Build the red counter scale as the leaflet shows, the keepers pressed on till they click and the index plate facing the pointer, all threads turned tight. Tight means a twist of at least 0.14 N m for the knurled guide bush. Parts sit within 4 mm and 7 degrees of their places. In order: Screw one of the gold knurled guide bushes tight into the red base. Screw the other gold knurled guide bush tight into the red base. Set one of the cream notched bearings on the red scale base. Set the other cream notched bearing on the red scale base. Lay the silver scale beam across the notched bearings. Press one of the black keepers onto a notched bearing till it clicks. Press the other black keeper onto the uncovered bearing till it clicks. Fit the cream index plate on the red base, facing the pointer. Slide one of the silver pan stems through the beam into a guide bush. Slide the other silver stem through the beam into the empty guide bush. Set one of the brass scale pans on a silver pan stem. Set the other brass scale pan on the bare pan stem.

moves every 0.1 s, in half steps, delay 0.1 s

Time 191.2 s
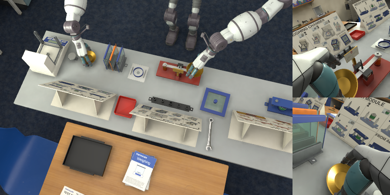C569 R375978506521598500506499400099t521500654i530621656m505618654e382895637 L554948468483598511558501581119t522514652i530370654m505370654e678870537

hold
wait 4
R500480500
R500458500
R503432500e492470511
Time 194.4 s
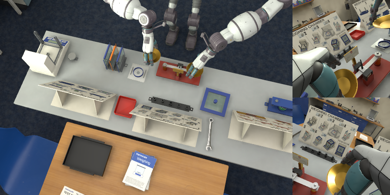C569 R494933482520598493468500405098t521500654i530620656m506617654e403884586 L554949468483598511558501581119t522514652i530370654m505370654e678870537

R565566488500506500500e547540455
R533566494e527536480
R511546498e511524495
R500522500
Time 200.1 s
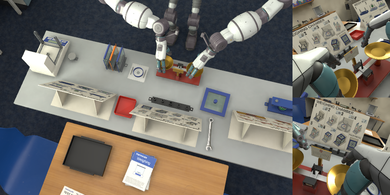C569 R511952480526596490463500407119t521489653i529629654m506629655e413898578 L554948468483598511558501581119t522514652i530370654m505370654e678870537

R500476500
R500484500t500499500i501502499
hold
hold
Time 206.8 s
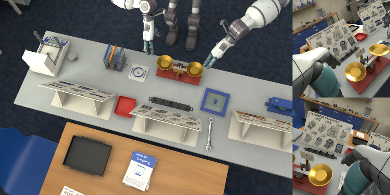C569 R493925499526596490463500407119t521486652i530624655m505630654e395883597 L579926473483598511558501581119t522514652i530370654m505370654e696865557

hold
hold
hold
hold
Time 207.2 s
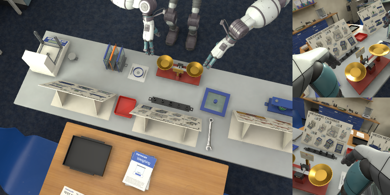C569 R493925498526596490463500407119t521486652i530624655m505630654e395883597 L579926473483598511558501581119t522514652i530370654m505370654e696865557

hold
hold
hold
hold
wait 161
done
